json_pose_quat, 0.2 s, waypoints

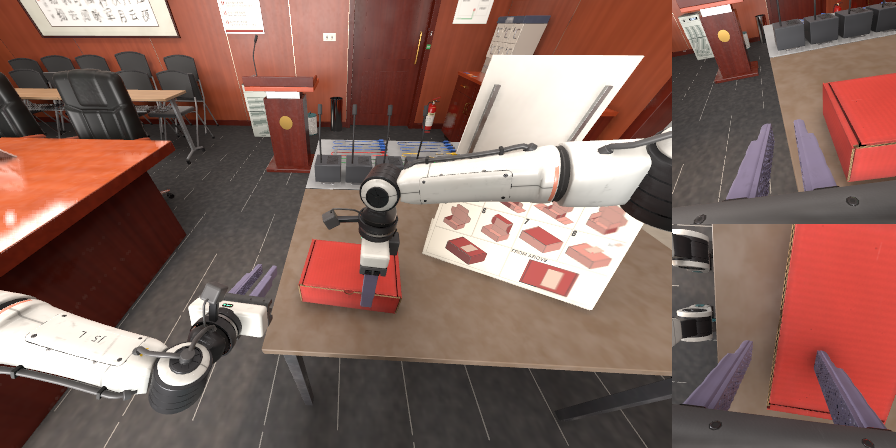R 448 -52 94, -5 1 -100, 100 -9 -5, 74. L 463 188 108, 92 -7 -39, -8 -100 0, 25. Base. Head 3 42. Camera 153 4 546, 74 4 -67, 5 -100 0
{"right": {"position": [0.448, -0.052, 0.094], "rotation": [0.019, -0.737, -0.676, 0.017], "gripper": 0.074}, "left": {"position": [0.463, 0.188, 0.108], "rotation": [0.022, 0.834, -0.034, 0.551], "gripper": 0.025}, "base": [0.000, 0.000, 0.000], "head": [0.054, 0.732]}

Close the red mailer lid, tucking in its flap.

{"right": {"position": [0.448, -0.052, 0.088], "rotation": [0.020, -0.736, -0.676, 0.016]}}
